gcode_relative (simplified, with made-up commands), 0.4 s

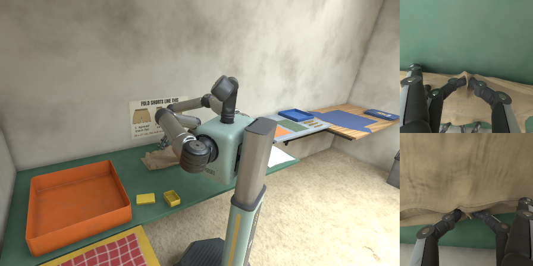R 646 -310 18, 1 2 -100, 22 98 2, 20, tips 0 -19 143, 23 96 135, 0 19 145, -23 97 134. L 420 -210 19, 24 -6 -97, 28 96 1, 0, tips 0 12 143, 23 -88 140, 0 -6 144, -23 -78 145. Base. Camera -324 871 830, 47 -78 -42, -84 -54 7

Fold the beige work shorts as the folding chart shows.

T1 G91 G1 X0.0 Y0.0 Z0.0 A0.0 B0.0 C0.0 S39.1
T1 M100 (thumb) 0.0 -3.3 0.9
T1 M100 (index) 0.0 3.1 -3.5
T1 M100 (middle) 0.0 2.8 0.6
T1 M100 (ring) 0.0 2.1 -1.8
T2 G91 G1 X0.0 Y0.0 Z0.0 A0.0 B0.0 C0.0 S0.0
